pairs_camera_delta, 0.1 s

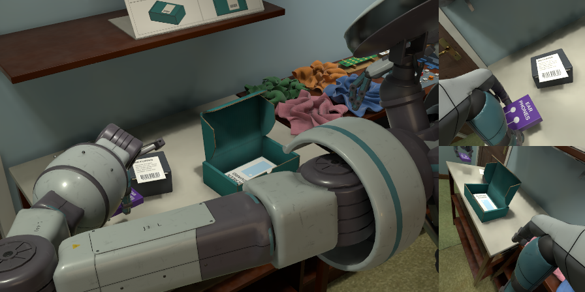R 463 -117 1609, 4 92 40, -95 -9 30, 119, tips 21 -14 152, 30 125 155, 5 130 154. L -248 130 1357, 8 81 58, 63 41 -66, 35, tips 22 -20 153, 21 -95 154, 9 -55 79. Base. Camera 1732, -2 -85 -52

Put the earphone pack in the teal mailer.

R: position x=+0 y=+0 z=+1 thumb thumb_x=+0 thumb_y=+0 thumb_z=+0 index index_x=+0 index_y=+4 index_z=-2 middle middle_x=+0 middle_y=-1 middle_z=+0 | L: position x=+48 y=-11 z=+16 rotation rx=-0.2 ry=+0.0 rz=+0.0 grip=-15 thumb thumb_x=+1 thumb_y=-10 thumb_z=-1 index index_x=+1 index_y=+9 index_z=-1 middle middle_x=+0 middle_y=+0 middle_z=+0 | base forward=+0 left=+0 turn_left=+0.0
